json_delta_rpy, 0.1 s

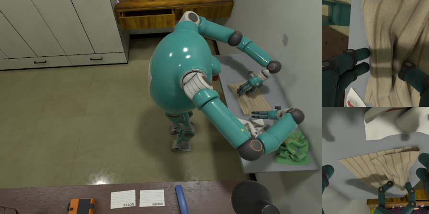R 447 -234 903, -1 53 -85, -100 0 1, 119, tips 0 -69 145, 12 68 147, -12 67 147. L 366 -55 870, -53 -14 -84, 82 18 -54, 29, tips 0 31 145, 12 -15 147, -12 -15 146. Base. Camera -124 -741 1840, -3 53 -85, 100 -2 -5

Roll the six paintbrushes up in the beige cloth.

{"left": {"position": {"x": -0.6, "y": -0.1, "z": 0.3}, "rotation": {"roll": -0.4, "pitch": 1.5, "yaw": 0.0}}}
